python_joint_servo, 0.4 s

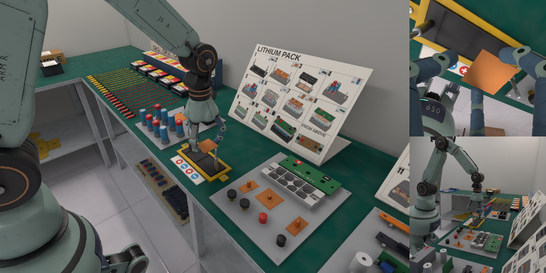R joints 4 11 114 1 44 87, 402 -27 78, 0 0 -100, -2 -100 0, 57, tips 0 -35 146, 33 17 146, -33 18 147. Torso joints 179. Base. Camera 73 -491 490, 48 67 -57, 79 -62 -5
arm.servo_j([0.066, 0.194, 1.993, 0.019, 0.767, 1.510])
arm.gripper.move(0.057)
arm.move_thumb(0.000, -0.035, 0.146)
arm.move_index(0.033, 0.017, 0.146)
arm.move_middle(-0.033, 0.018, 0.147)
torso.move(0.179)
base.move(0.000, 0.000, 0.000)

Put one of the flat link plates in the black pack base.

arm.servo_j([0.068, 0.260, 2.024, 0.026, 0.669, 1.502])
arm.gripper.move(0.042)
arm.move_index(0.029, 0.016, 0.146)
arm.move_middle(-0.028, 0.017, 0.146)
